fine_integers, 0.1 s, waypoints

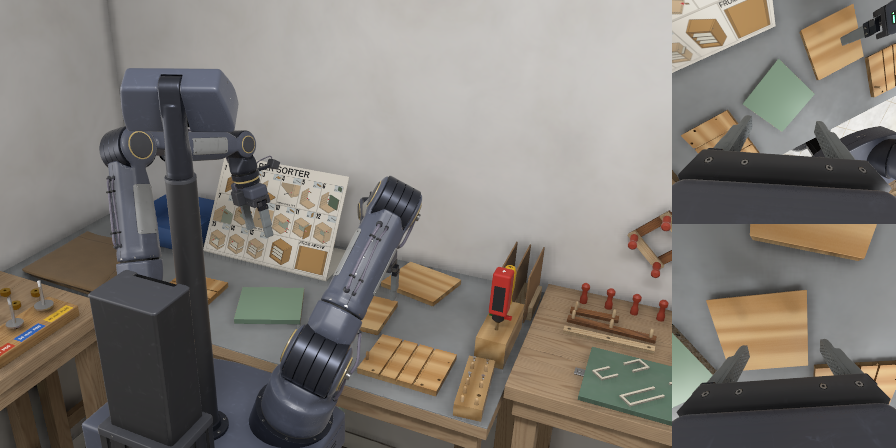R 547 -111 80, 0 0 -100, 2 -100 0, 102. L 480 178 224, 0 -21 -98, -49 -85 18, 90. Base. Camera -900 -705 1019, 81 39 -43, 43 -90 0
54682,-11108,8005,31412,359,13,10225,47978,17784,22409,28387,-7383,846,9000,0,0,0

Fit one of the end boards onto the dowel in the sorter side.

54851,-16324,8823,31402,343,2,6225,50257,12812,18274,25273,-11958,2525,9000,-9,-28,1
